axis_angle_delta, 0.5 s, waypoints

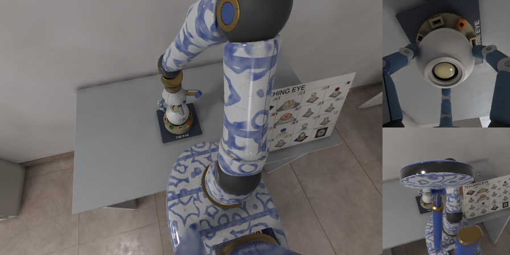R 402 92 118, -1 0 -100, -67 74 0, 87, tips 0 -54 147, 43 26 147, -44 25 147. Base. Head -15 64. Camera 0 135 762, 42 -11 -90, -26 -97 0

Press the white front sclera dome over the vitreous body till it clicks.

position: 0.0 0.0 -1.1; rotation: -0.29 -0.95 -0.11 0.1; gripper: 7.2; thumb: 0.0 2.8 -0.5; index: -3.5 -2.2 -1.2; middle: 3.6 -2.0 -1.2
head: 0.0 -0.1
